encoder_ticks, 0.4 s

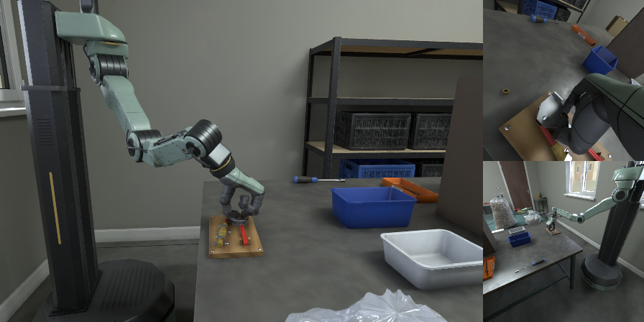R joints 63 47 60 35 -98 -63, 486 -532 31, -5 7 -100, 98 17 -4, 0, tips 23 43 128, 25 68 130, 8 54 76, -13 52 67. Torso joints 484. Base. Camera 316 -1266 361, 22 95 -22, 97 -22 1
2764,2582,2733,2441,934,1326,0,23,43,128,25,68,130,8,54,76,-13,52,67,484,0,0,2048

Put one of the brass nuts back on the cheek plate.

2739,2482,2931,2305,1000,1650,0,24,50,125,25,60,127,8,53,76,-13,52,67,484,0,0,2048
